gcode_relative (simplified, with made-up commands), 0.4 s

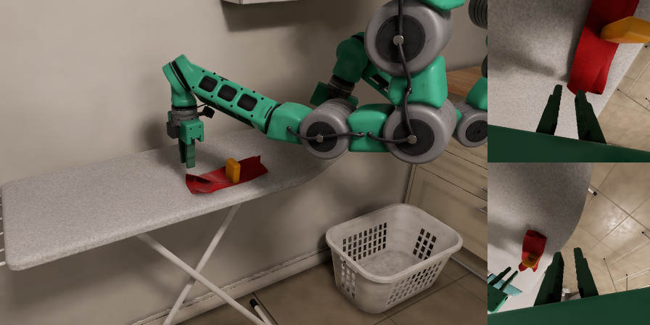R 277 79 994, 23 26 -94, -81 -49 -33, 20. L 480 353 937, 2 0 -100, -98 19 -2, 24. Base. Camera -310 908 1453, 64 -61 -47, -69 -72 0

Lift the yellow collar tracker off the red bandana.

T2 G91 G1 X-19.3 Y6.5 Z-22.1 A0.1 B0.2 C0.0 S23.9
